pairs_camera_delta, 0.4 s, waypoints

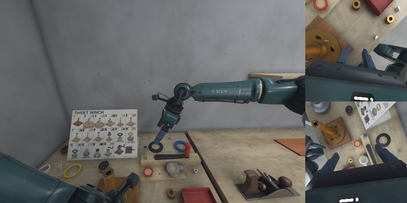R 26 135 452, -43 83 36, 15 -33 93, 110. L -57 361 294, 35 78 52, 56 28 -78, 38. Base. Head -18 19. Camera 543, 0 -94 -33

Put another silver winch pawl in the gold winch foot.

R: position x=+0 y=+0 z=+0 | L: position x=+24 y=-1 z=-7 rotation rx=-0.9 ry=+16.1 rz=+6.3 | base forward=+0 left=+0 turn_left=+0.0
